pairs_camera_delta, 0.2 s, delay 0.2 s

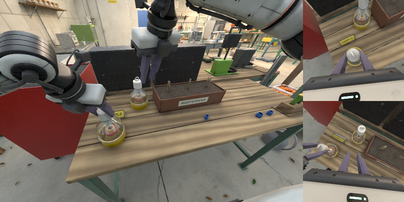R -16 -88 389, -21 53 82, 84 -33 43, 28. L -183 46 393, 3 43 90, 100 5 -6, 47. Camera 439, 0 -79 -61

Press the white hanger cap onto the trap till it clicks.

R: position x=+0 y=+0 z=+1 rotation rx=-0.1 ry=+0.0 rz=+0.0 | L: position x=-1 y=+14 z=+11 rotation rx=-0.7 ry=-0.1 rz=+0.2 grip=-10
